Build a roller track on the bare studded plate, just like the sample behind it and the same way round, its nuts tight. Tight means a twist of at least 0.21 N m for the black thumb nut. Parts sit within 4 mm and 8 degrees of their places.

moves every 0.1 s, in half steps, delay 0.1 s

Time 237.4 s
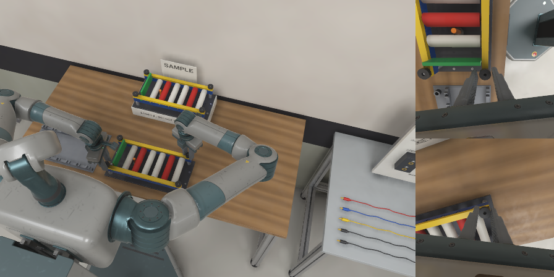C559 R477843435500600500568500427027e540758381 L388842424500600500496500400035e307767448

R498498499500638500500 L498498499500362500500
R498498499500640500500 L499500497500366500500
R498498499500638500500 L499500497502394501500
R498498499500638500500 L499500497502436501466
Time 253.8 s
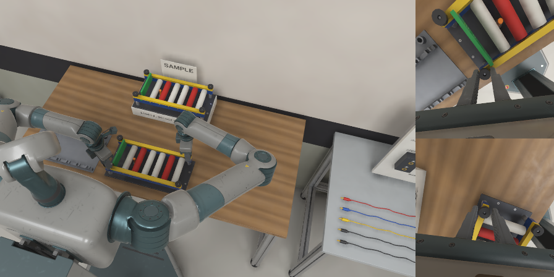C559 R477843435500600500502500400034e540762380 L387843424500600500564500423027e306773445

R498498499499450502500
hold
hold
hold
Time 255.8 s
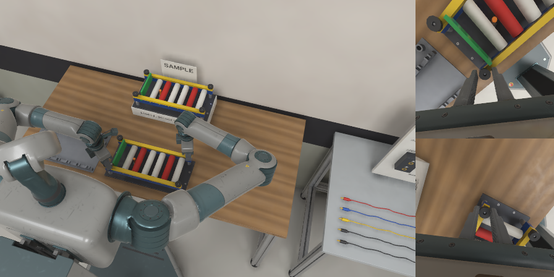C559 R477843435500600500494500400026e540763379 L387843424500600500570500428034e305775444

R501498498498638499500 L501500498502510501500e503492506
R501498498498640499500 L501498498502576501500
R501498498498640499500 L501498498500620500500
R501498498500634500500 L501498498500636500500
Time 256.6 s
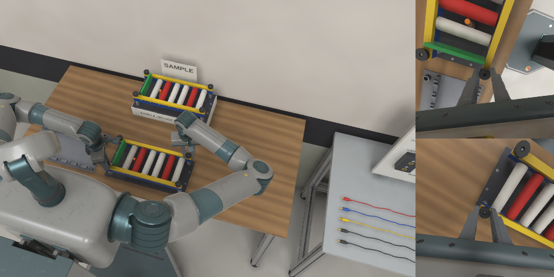C559 R477843435500600500400500497027e537773375 L387843424500600500507500400026e307768448

R499498497500382500500 L501498498500604500500
R501498498500366500500 L501498498500564500510
R499498497500362500500 L501498498500492500508
R499498497500362500500 L500498500500426500500
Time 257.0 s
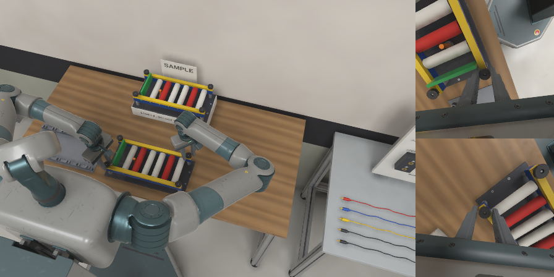C559 R477843435500600500416500446034e538769377 L387843424500600500445500416033e309761451

R499498497500362500500 L498498499500380500500
R499498497499362502500 L498498499500364500500e486540479
R498498499500362500500e504466513 L497498496500362500500
R498498499500362500500 L499500497500362500500
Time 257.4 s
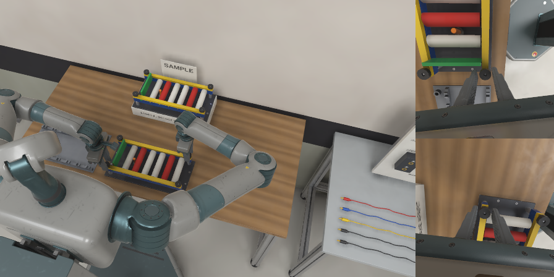C559 R477843435500600500482500402034e539764379 L388843424500600500496500400034e307767449

R499498497500362500500 L499500497500362500500
R499498497499362502500 L499500497502368501500
R501498498499362502500 L499498497502394501500
R500496500502366501500 L501498498502436501466
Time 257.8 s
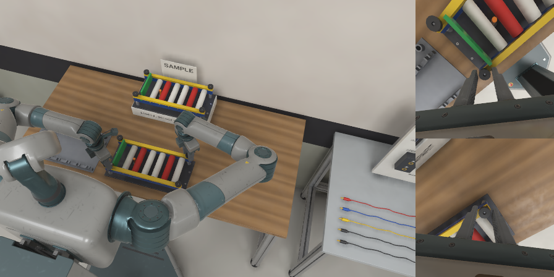C559 R477843435500600500559499420034e540759381 L387843424500600500570500429034e305774444

R501498498502394501500 L501500498500510500500
R499498497500436500466e500484509 L500500500500576500500e504470518
R499500497500510500500 L501500498501620498500
R498500499500574500500 L501500498500634500500
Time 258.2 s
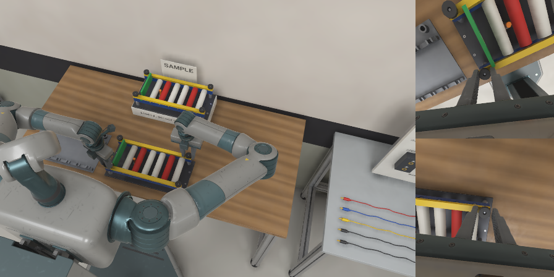C559 R477843435500600500596500473034e540755382 L387843424500600500577500436027e305776444

R501500498500620500500 L501498498500638500500
R501500498500636500500 L501498498500638500500
R501500498500640500500e497526492 L501498498500638500500e513450527
R501498498500640500500 L500498500500632500500
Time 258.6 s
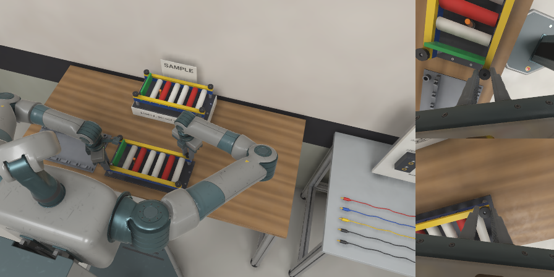C559 R477843435500600500569500427027e540758381 L387843424500600500507500400026e307768448

R501498498500638500500 L500498500500606500500
R501498498500638500500 L500498500500564500510
R501498498500638500500 L500498500500492500508
R501498498500638500500 L500498500500426500500
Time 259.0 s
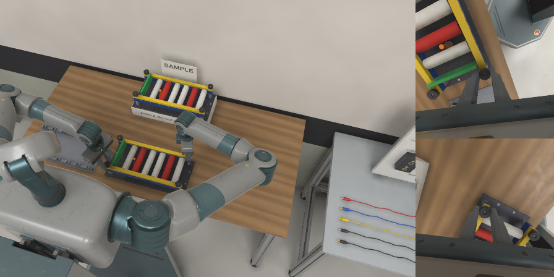C559 R477843435500600500494500400027e540763379 L387843424500600500445500416028e309761451

R501498498498638499500 L497500496500380500500
R501498498498638499500e492526494 L497498496500364500500
R502498496498640499500 L499500497500362500500
R502498496500634500500 L501498498500362500500e493540478
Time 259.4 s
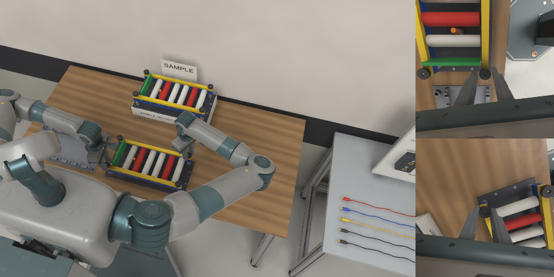C559 R477843435500600500423500437027e539768377 L387843424500600500496500400034e307767448

R502498496500606500500 L501500498502362501500
R502498496500564500510 L501498498502366501500
R500498496500490500507 L500500496500394500500
R499498497500426500500 L499498497500436500466
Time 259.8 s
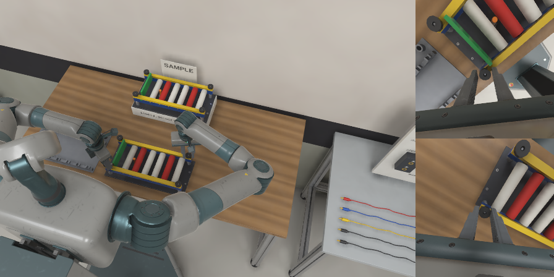C559 R477843435500600500400500497031e538772375 L387843424500600500570500429034e305774444

R498498499500380500500 L499500497500510500500
R498498499500366500500 L500498500500576500500
R501500498500362500500 L501498498500620500500e509456527
R501498498500368500500 L501498498500628500500
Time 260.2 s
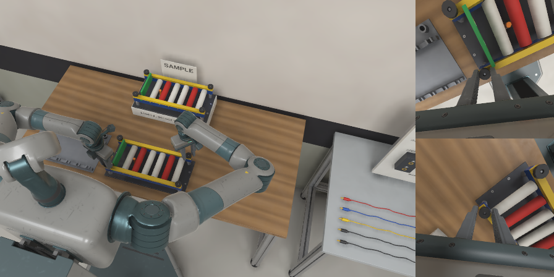C559 R477843435500600500416500446034e538769377 L387843424500600500577500436027e305776444

R501498498500406500500 L501498498500592500500
L501498498500548500500
hold
hold
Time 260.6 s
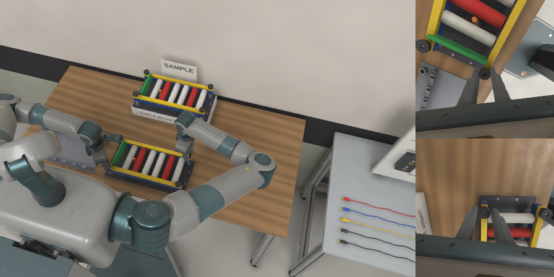C559 R477843435500600500462500408034e539765378 L387843424500600500529500404026e306770447

hold
R498498499500454500500e500486509 L501498498500546500500
R499498497500408500500 L501498498500592500500
R500498500500372500500 L501498498500628500500
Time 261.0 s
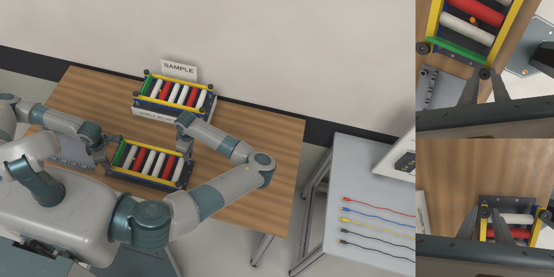C559 R477843435500600500467500406034e539765378 L387843424500600500523500403026e307769447

R501498498500364500500 L501498498500630500500e512454524
R501498498499362502500 L500498500500604500500
R499498497499362502500e503468513 L500498500500564500510
R499498497502362501500 L500498500501490498508
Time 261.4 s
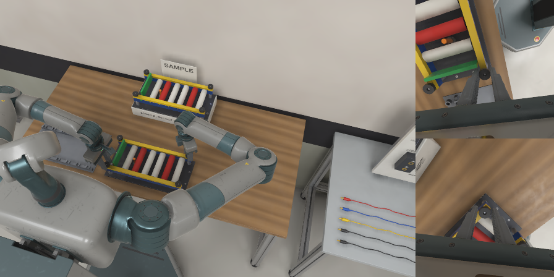C559 R477843435500600500542500409034e540760381 L387843424500600500453500412026e309762451

R498498499502368501500 L500498500501426498500
R499498497500396500500 L497500496500380500500
R499498497500436500466 L497498496500366500500e489542478
R499498497500510500500 L499500497500362500500
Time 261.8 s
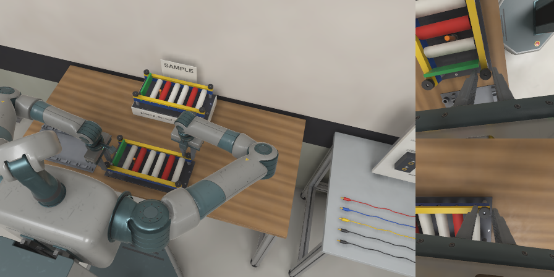C559 R477843435500600500593500464034e540755382 L388843424500600500476500403034e307765450

R501500498500574500500 L501498498500362500500
R501500498500620500500e498520495 L501500498500362500500
R501500498500634500500 L499498497500366500500
R501500498500638500500 L498500499502394501500
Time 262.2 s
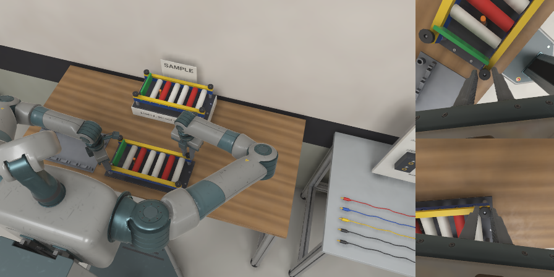C559 R477843435500600500582500443026e540757382 L388843424500600500554500416034e306773445

R501500498500638500500 L499500497502436501466e497516492
R501500498500640500500 L501500498500510500500
R501500498500640500500 L501498498500576500500
R501500498500638500500 L501498498500620500500
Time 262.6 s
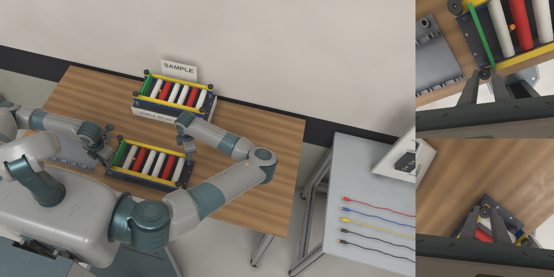C559 R477843435500600500514500401026e540761380 L387843424500600500585500447027e305777443

R501500498500638500500 L501498498500636500500
R501500498500638500500 L501498498500638500500
R501500498498638499500e490528493 L501498498500638500500e512450529
R501498498500638500500 L501498498500638500500
